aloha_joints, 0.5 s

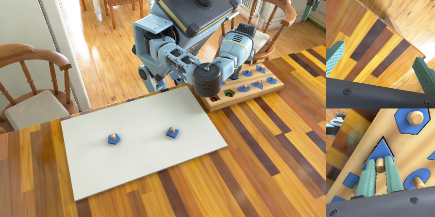R joints 122 18 -82 119 -82 97 -11, 354 -21 71, 0 0 -100, 92 40 0, 15. L joints 154 62 -97 93 109 -114 34, 463 400 245, 0 0 -100, 0 100 0, 110. Torso joints 394. Base. Camera 748 -935 853, -46 49 -74, 73 68 0
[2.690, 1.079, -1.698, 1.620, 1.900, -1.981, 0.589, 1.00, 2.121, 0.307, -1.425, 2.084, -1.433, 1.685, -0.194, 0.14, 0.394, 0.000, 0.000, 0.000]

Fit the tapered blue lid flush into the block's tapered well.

[2.690, 1.079, -1.698, 1.620, 1.900, -1.981, 0.589, 1.00, 2.092, 0.312, -1.452, 2.094, -1.474, 1.667, -0.194, 0.07, 0.394, 0.000, 0.000, 0.000]
